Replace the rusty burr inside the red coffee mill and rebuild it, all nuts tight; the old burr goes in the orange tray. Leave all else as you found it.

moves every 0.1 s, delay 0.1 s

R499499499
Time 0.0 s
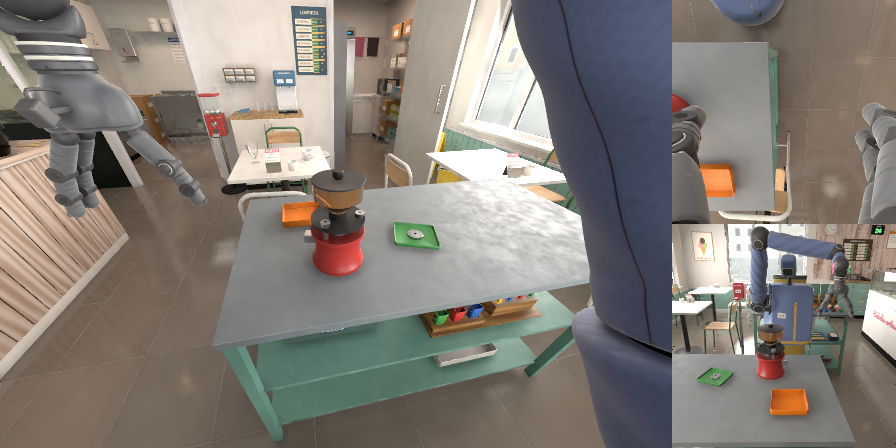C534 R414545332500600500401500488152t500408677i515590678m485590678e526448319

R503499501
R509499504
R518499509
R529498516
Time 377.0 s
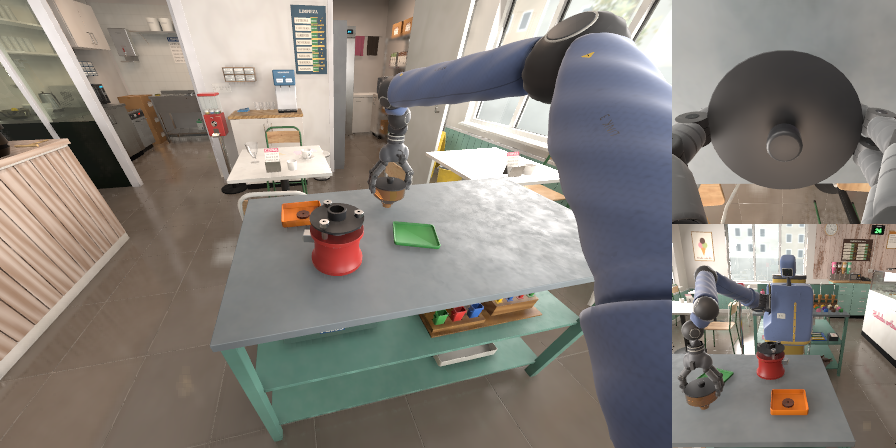C534 R553600460500600500401500489125t500425677i515572678m485572678e592498356

R499491498
R498484497
R494475492
R489468484
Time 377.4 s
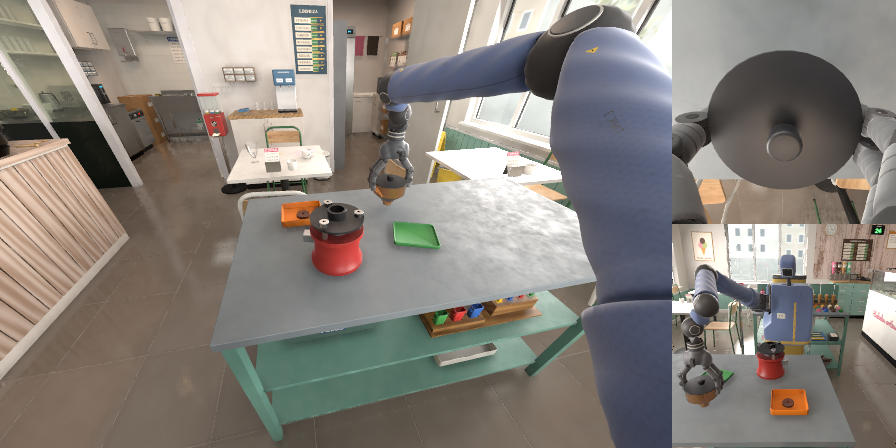C535 R553597460500600501401500489125t500425677i515572678m485572678e591496355

R483465475
R480465469e501478487
R477465467e496469482
R477466466e495471483
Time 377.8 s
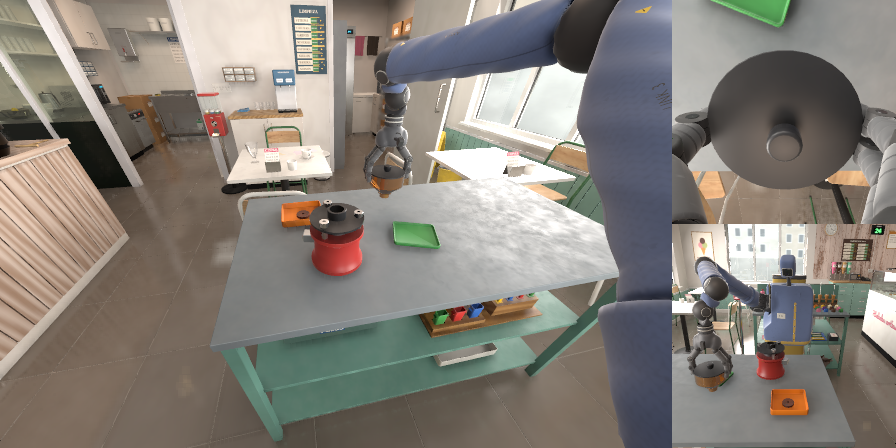C534 R547583450500600501401500489125t500425677i515572678m485572678e594487349

R476466466e498478485
R477467466e496475483
R477467466e492471480
R477465466e493475481
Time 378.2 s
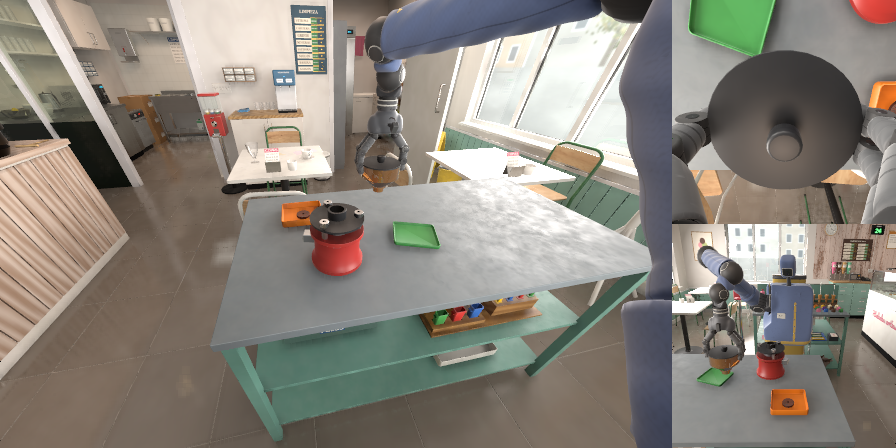C534 R535567434500600501401500489125t500425677i515572678m485572678e594473339

R477467465e495480484
R476470465e492476479
R474475463e493477480
R471480459e498485485
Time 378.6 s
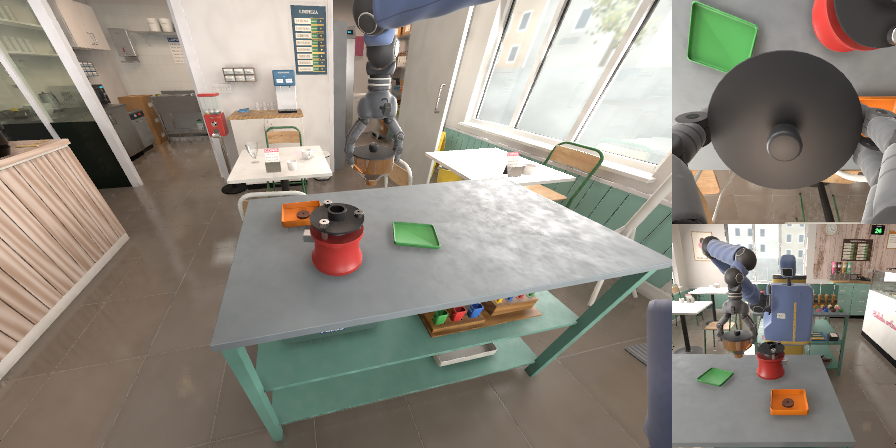C534 R527556421500600501401500489125t500425677i515572678m485572678e592461329

R472487458e503492490
R472493457e504495492
R471494457e504496494
R470495457e502497495
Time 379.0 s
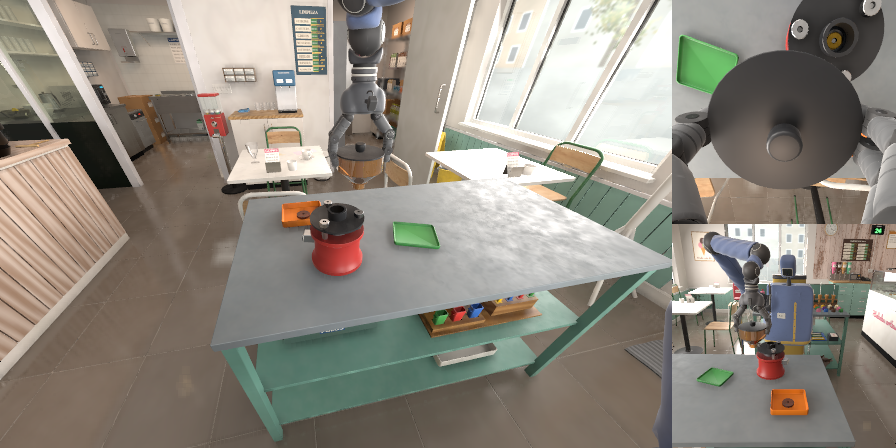C534 R513550400501600501401501489125t500425677i515572678m485572678e592455322

R471496458e501498496
R474497462e501499498
R478501469e501501501
R484505477e502503504
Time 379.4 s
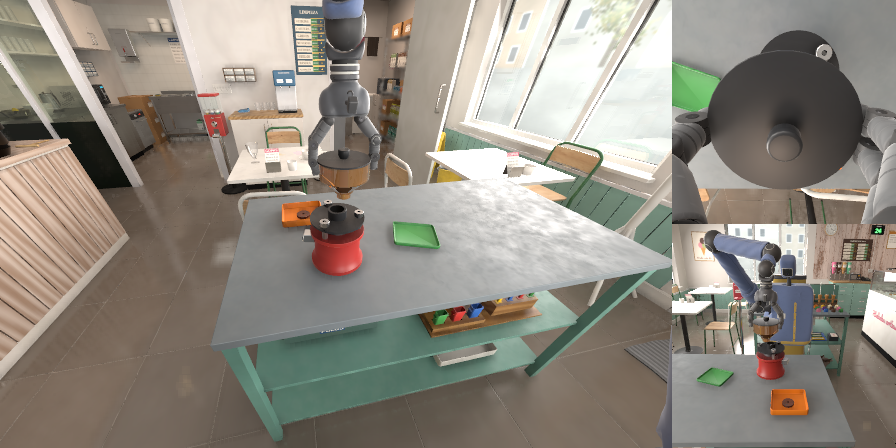C534 R502549383501600501401501489125t500425677i515572678m485572678e593453320

R491508487e503506506
R495508495e503506506
R498505498
hold
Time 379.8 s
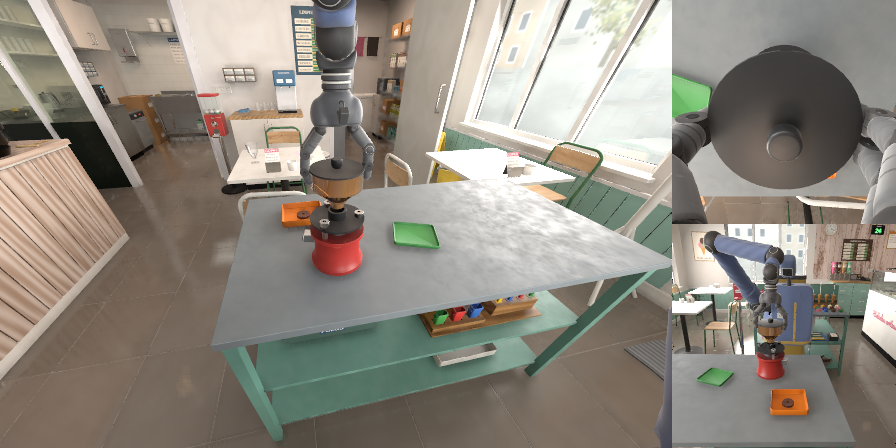C534 R498553379501600500401501489125t500425677i515572678m485572678e593454321

hold
hold
R498499499500499501500
R498501499
R499502499500500500500
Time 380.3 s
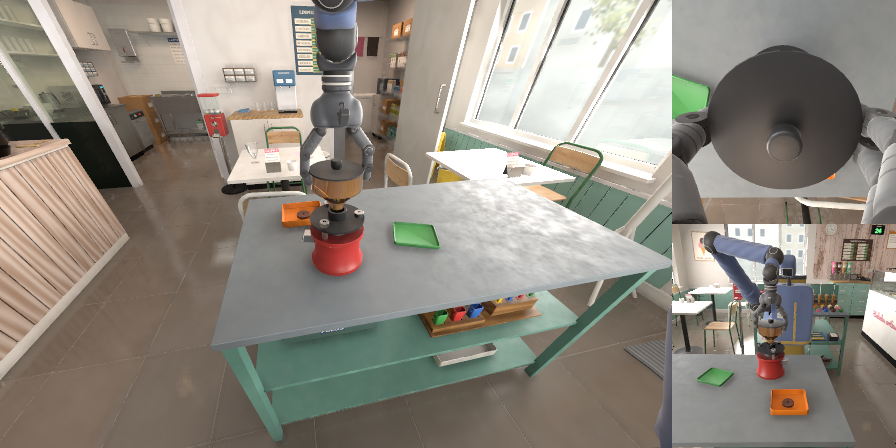C534 R498554379500600500401500488125t500425677i515572678m485572678e594454321

R499502498
R499503498
R499503499
R499503499
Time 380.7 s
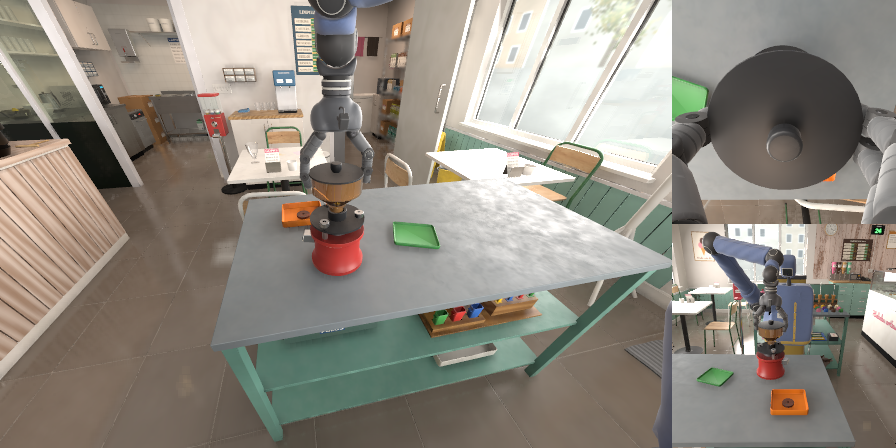C534 R498555379500600500401500488125t500424677i515572678m485572678e594455322

R499505499
R499498499
hold
hold
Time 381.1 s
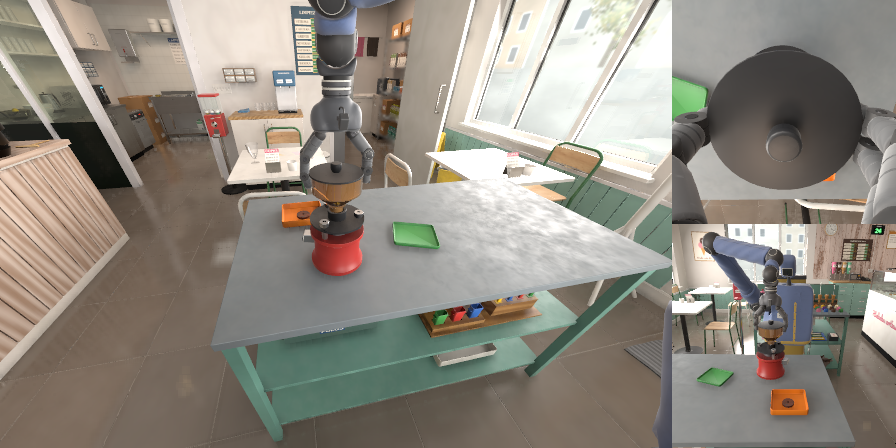C534 R498555379500600500401500488125t500424677i515571678m485571678e594456323

hold
hold
R499499499
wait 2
R498500499
R497500500
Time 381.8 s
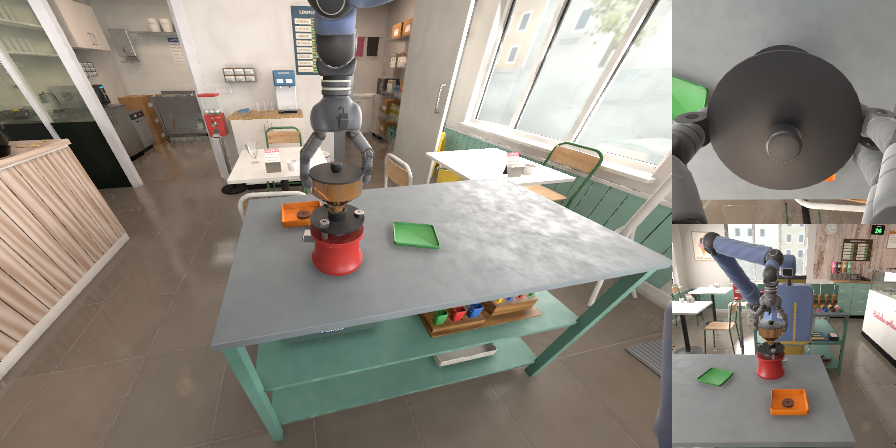C534 R498555379500600500401500488125t500424677i515571678m485571678e594455323

R498500502
R499500502
R501500501
R502500499
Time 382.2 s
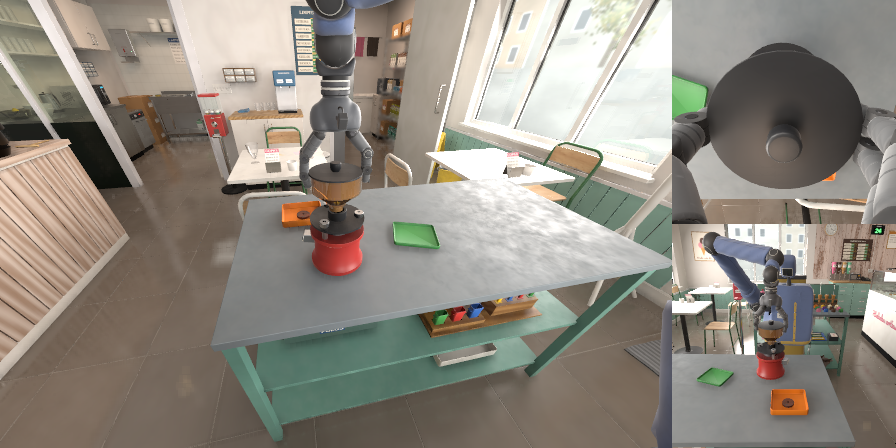C534 R498555380500600500401500488125t500424677i515572678m485571678e593456323

R502500497
R502500495
R500500494
R498500495
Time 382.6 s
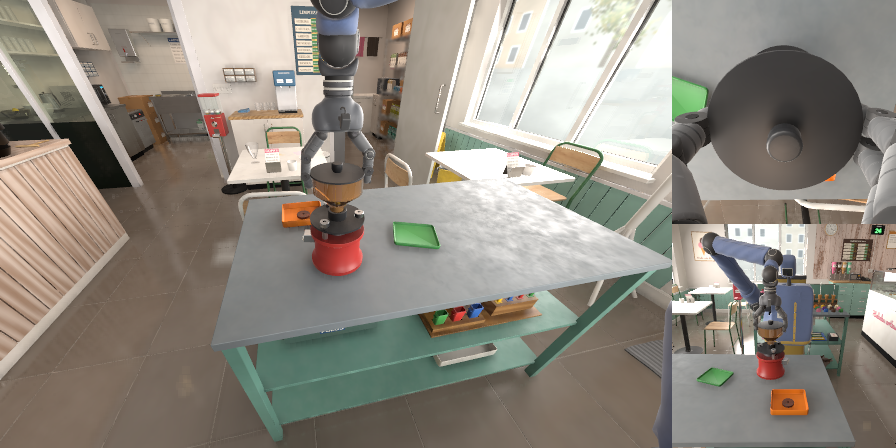C534 R499555379499600500401499488125t500425677i515572678m485572678e595456323

R497499496
R496499499
R496499501
R497500502
